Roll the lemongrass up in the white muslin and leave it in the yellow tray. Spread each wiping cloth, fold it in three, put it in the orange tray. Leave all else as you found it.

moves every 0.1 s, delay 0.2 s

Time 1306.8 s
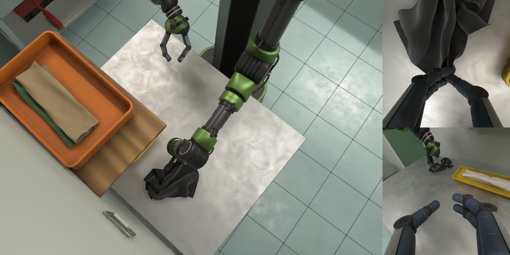C573 R483779405490554417401500512024t500479645i512520646m488520647e517729524 L489813316504600496421506561000t500506645i512502645m488496646e550740377

R500470501e500474500 L501469501e500474501
R500470501e500474500 L501470501e500474500
R501472501e500474500 L501472501e500474500
R501475501e500474500 L500475501e500474499
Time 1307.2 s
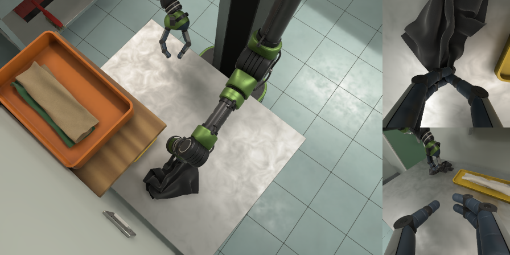C573 R483770405490554417401500512024t500479645i512520646m488520647e517721524 L489804316504600496421506561000t500506645i512502645m488496646e550731377

R501482501e499476499 L500481500e499474498
hold
L501496501
hold
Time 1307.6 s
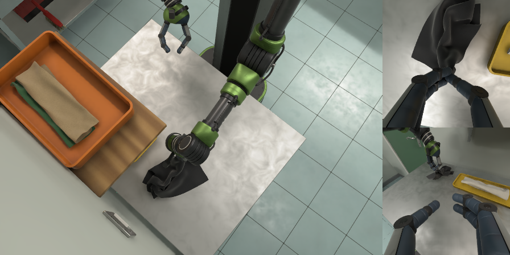C573 R483763405490554417401500512024t500479645i512520646m488520647e517712524 L489796316504600496421506561000t500506645i512502645m488496646e550723376

hold
hold
hold
hold
L503495504499501501500
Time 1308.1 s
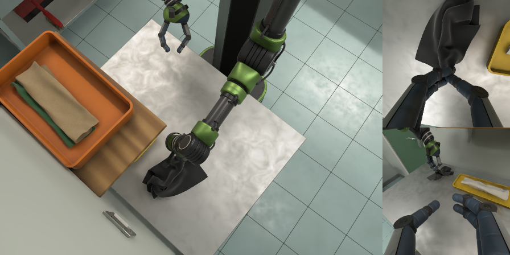C573 R483762405490554417401500512024t500479645i512520646m488520647e517712524 L489796316504600496421506561000t500506645i512502645m488496646e550723377

L506491507499502502500
L510484512498503504500
L512479515497504505500
L513476518497504505500
L512474518497504506500
